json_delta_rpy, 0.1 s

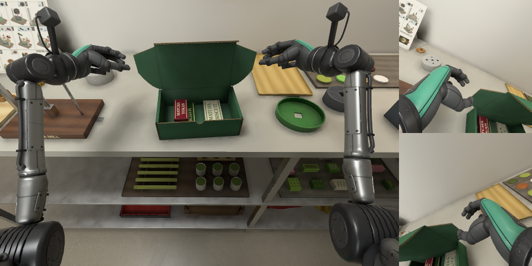R 676 -196 1032, 35 82 -45, 92 -39 -1, 36, tips 15 22 124, 24 72 125, 6 73 125, -10 40 66, -21 39 59. L 648 219 1031, 43 -77 -47, -87 -49 0, 36, tips 15 -21 124, 24 -72 125, 6 -72 125, -10 -40 66, -21 -39 60. Base. Head 0 41. Camera 134 0 1304, 67 0 -74, 0 -100 0

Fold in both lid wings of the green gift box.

{"right": {"position": {"x": -0.6, "y": 6.9, "z": -0.3}}, "left": {"position": {"x": 0.6, "y": -7.2, "z": -0.2}, "grip": 0.38}}
